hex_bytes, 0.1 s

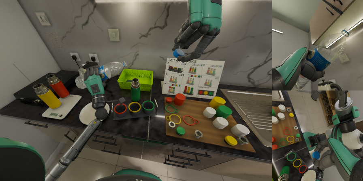R 127 94 271, -28 91 32, 33 40 -86, 23, tips 15 27 124, 23 65 125, 6 66 125, -10 43 56, -22 42 51. L -197 259 428, -17 7 98, 22 98 -3, 44, tips 21 -18 123, 19 -80 125, 3 -74 128, -12 -77 121, -28 -80 109. Base. Head 10 40. Camera 552, 0 67 74, 100 1 0

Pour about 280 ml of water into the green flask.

800800800800800800E9B80080080080080080080080080080080080080080080082086C7E182273784FB1A800800800800800800800800800800800800800800800800800800800800
